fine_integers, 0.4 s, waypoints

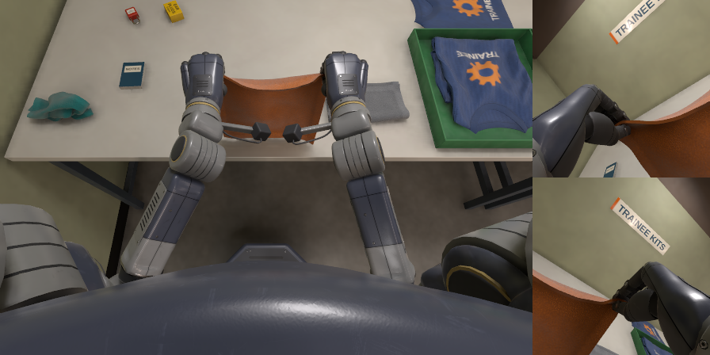R 494 -128 280, 70 0 -71, 71 1 70, 0, tips 15 40 125, 21 52 126, 4 51 125, -13 47 121, -28 49 109. L 493 99 280, 70 2 -71, -71 -2 -70, 0, tips 15 -38 125, 20 -52 126, 2 -48 126, -13 -47 122, -28 -49 110. Base. Head 0 69. Camera 87 0 719, 36 0 -93, 0 -100 0
49391,-12823,28001,17523,17714,7265,0,1522,4047,12481,2073,5169,12598,442,5084,12507,-1265,4699,12123,-2812,4925,10873,49297,9910,27998,-17873,17311,-7143,0,1454,-3762,12526,2013,-5208,12611,200,-4773,12575,-1262,-4690,12188,-2762,-4879,10962,0,0,0,-12,11997

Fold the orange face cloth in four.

52156,-13009,25127,17827,17692,7128,14,1894,7076,11060,1929,3284,11812,441,4417,12155,-1261,4717,12160,-2798,4913,10868,51974,10187,25109,-17985,17478,-6979,0,1856,-6998,11043,1941,-3371,11817,447,-3873,12058,-1260,-4773,12186,-2756,-4876,10962,-5,0,0,-10,11995
